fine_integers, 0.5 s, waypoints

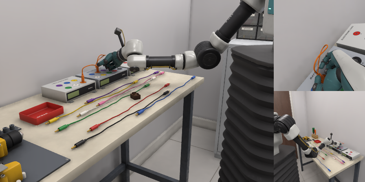R 643 -463 79, 88 -4 -47, -12 -98 -15, 10, tips 17 29 107, 18 65 108, 7 44 71, -10 40 65, -22 40 57. Base. Camera 599 807 390, -11 -94 -33, -99 12 -1
64299,-46261,7858,-26200,2844,-15883,1001,1746,2929,10723,1791,6456,10768,662,4403,7058,-1011,4015,6455,-2181,3951,5680,0,0,0

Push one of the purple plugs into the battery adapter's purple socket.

59054,-47579,8333,-28778,100,-12241,986,1745,2889,10589,1745,6425,10761,662,4401,7448,-1008,4006,6605,-2154,3944,5884,6,1,2
